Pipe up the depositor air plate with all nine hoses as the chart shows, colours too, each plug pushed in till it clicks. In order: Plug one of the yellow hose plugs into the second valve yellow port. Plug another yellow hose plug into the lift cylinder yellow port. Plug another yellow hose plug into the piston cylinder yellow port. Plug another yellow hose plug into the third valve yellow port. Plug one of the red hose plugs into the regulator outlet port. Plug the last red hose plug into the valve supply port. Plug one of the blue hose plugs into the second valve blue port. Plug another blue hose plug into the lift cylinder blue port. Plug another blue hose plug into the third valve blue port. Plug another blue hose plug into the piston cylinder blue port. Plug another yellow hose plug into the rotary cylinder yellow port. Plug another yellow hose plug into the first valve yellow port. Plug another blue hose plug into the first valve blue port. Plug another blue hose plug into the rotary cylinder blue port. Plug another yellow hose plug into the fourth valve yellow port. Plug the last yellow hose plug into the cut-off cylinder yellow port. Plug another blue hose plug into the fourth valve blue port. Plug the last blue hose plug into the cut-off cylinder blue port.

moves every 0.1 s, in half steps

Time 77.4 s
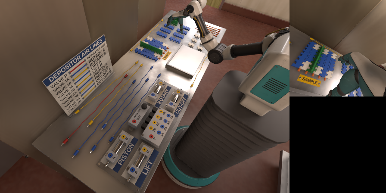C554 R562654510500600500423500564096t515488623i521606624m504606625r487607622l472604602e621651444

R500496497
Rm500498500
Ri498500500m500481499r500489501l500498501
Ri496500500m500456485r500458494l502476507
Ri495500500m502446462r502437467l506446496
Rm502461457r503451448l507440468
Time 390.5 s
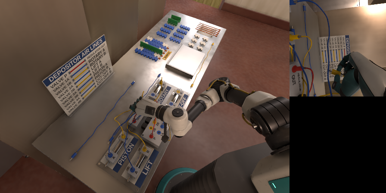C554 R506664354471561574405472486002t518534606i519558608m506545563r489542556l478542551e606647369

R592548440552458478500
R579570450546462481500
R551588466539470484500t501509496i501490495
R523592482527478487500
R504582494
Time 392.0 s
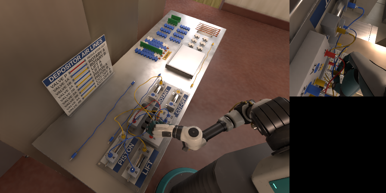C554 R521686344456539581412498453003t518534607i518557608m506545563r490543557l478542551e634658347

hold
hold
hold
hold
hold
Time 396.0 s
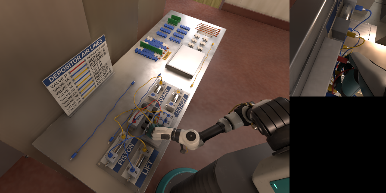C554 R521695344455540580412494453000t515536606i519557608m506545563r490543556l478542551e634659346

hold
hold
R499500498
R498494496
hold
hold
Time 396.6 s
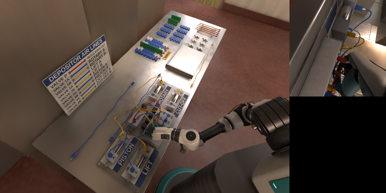C554 R520695344455540580412495453000t516536606i519557608m506545563r490543556l478542551e634659346

hold
R498498496t505522486i505479485m500500501r500500501l500500501
R498500496t503512493i502489492m500499505r500498503
Rt502499500i500502498m500498508r500499505l501498504
Rt502494500i499507499m500499506r500499505l501498507
R498496496501500497500i499507500m500500504r500499504l501498506
R498490496502500495500t501495501i499506501m500500504r500500502
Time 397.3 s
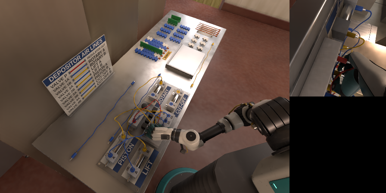C554 R520695344455540580412495453007t517531606i518563607m506543570r490541562l479539558e634659345

R498486496503500492500i500501501m500501505r500500502l500500502
R498486496504500494500t500500501m500501505r500500502
R498490496505500496500t500501500i500499500m500501504r500500502
Rm500501503
R498498496r500499501
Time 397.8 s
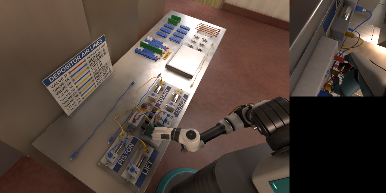C554 R521693344457539581412500453010t518530607i518564608m506544577r490541565l478539560e635660344

hold
hold
R497496499499500498500t500505500i501495500m500500498
Rm500500497
Ri501495500
R499498498t500497500i500495500
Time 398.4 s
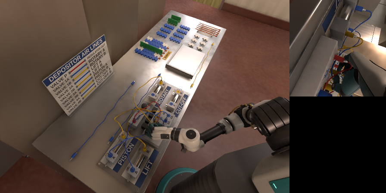C554 R520693344457540581412500453003t518533607i519559608m506544575r490540566l478539560e634660344

R497498499t500497499i500495500
R497500499t500502498i500497498m500500499
R497500499500502500500t500508497i501494496m500500497r500500498l501500497
Rt501511496i502492495m500500497r500500497
Rt501510496m500500497r500500497
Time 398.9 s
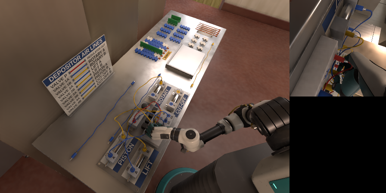C554 R520693344457540581412500453002t517534606i519557607m506544571r490540563l479539557e634660344

Ri501491496m500500497r500500497l501500498
Ri501491495m500500497r500500497l501500498
R499500498t502515492i503485491m500500497r500500497l500500498
R499504498499500503500t503523486i505479485m500500497r500500497l500500498
R503510501498500505500t503524485i505478484m500500497l500500498
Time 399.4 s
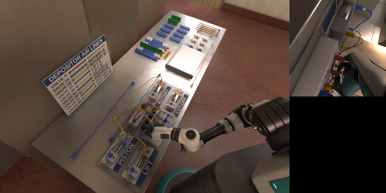C554 R520693344457540581412499453001t517535606i518557608m507544567r490540559l479539554e634660344

R509516505497500508500t504524484i505477483m500500497r500501498l500501498
R508518508496500506500
R502520510497500503500m500501498l500501499
R499520507r500501499l500501499
R496520502498502501500
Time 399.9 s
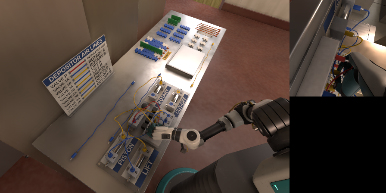C554 R521694344454539580412493453000t515536605i518558608m507544564r490541557l478541552e634657348

R499520498
R506520498t506523485r499501499l500501499
R509520501
R509520505
R506520508t508523485i506475481r500501499
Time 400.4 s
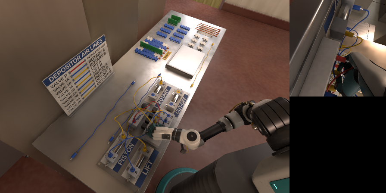C554 R521694344454540579412492453000t513536605i518558609m507545563r490542556l478542551e635658347

R501522508
R500526506
R502528504
R501524502502500495500
R498514501504500490500
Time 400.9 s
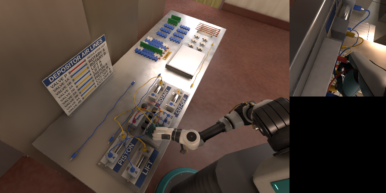C554 R521695344454540579412492453000t511537605i518558609m507545563r490543555l478542551e634658347

R498508501506500489500
R498508501
R498508501
hold
hold
R499500498
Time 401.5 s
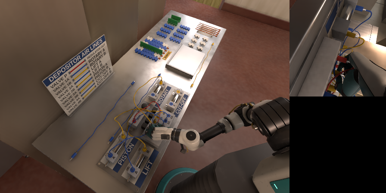C554 R521695344455540580412496453000t512536605i518557609m507545563r490543555l478542551e634659345

R499494498
R499492498
hold
hold
hold
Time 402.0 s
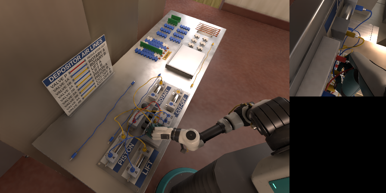C554 R521694344456540580412497453000t514536606i518557609m507545563r490543555l478542551e635659345

hold
hold
R500494496
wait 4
R500496496t506522486i505478483r500500501l500499501
R501498497t504511494i502489492m500499504r500498503l501498503
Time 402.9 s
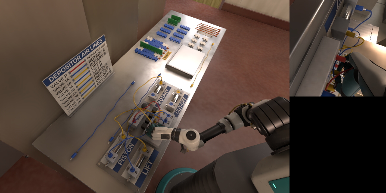C554 R521694344456540581412497453000t515536606i519557609m507545563r490543556l478542551e635659345

Rt503498500i500503498m500498508r500498506l501499505
Rt502492502i499508499m500500507r500498509l500499505
Rt502491502i499509499m500500505l500499503
R500498496r500500504l500500502
R506488482t501499499i500502500m500500504l500500502
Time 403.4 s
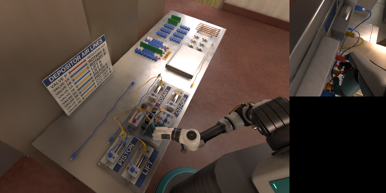C554 R521694344456540580412497453013t517527607i517567607m507543572r490540566l478540557e635659345

R513472469t500501499i500499500m500500502
R508438468499500498500
R497408477495500498500m499501500l501500501
R482398492487502495500
R470406502477504492500l501499501
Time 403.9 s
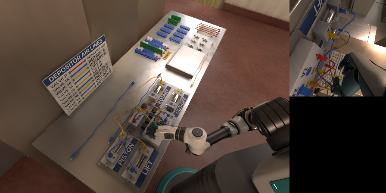C554 R522679339457543579412496453012t517528606i517566607m506544574r490540566l479540559e636660341

R465416504471504488500
R445436497463504485500
R419458488457506481500
R395476483450508480500
R379484479445508477500
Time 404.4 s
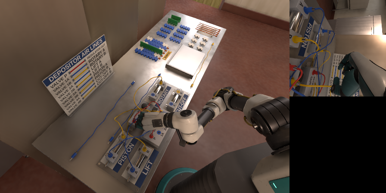C554 R510668339465567565410494458012t517528606i517566607m506544574r490540566l479539560e606652365

R372488480444510476500
R378492482450508480500
R396494478462506486500
R437496483478502494500
hold
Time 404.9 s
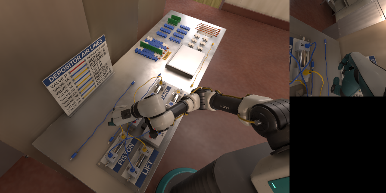C554 R483667335481591536406494466012t517528606i517566607m506544574r490540566l479539560e579653360

R498500494
hold
hold
hold
hold
hold
